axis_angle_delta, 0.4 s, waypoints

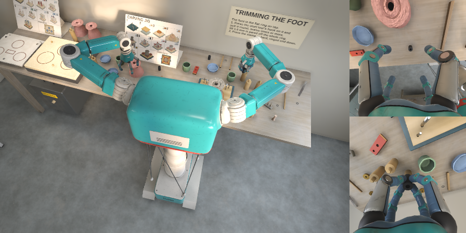R 524 -344 157, 1 0 -100, 95 32 1, 14, tips 0 -13 122, 13 0 123, 0 14 122, -14 0 122. L 357 376 187, 0 1 -100, 58 -82 -1, 90, tips 0 52 123, 51 0 123, 0 -52 123, -52 0 123. Base. Camera -571 -129 1256, 50 11 -86, 22 -98 0

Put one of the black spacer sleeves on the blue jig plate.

right position: -5.2 5.8 3.7; rotation: 0.00 -0.01 -1.00 5.5; gripper: 0.0; thumb: 0.0 0.7 -0.4; index: -1.2 0.0 -0.6; middle: 0.0 -1.1 -0.6; ring: 1.1 0.0 -0.6
left position: 0.0 0.0 0.0; gripper: 9.0; thumb: 0.0 0.0 0.0; index: -0.1 0.0 0.0; middle: 0.0 0.1 0.0; ring: 0.0 0.0 0.0
base: 0.0 0.0 0.0
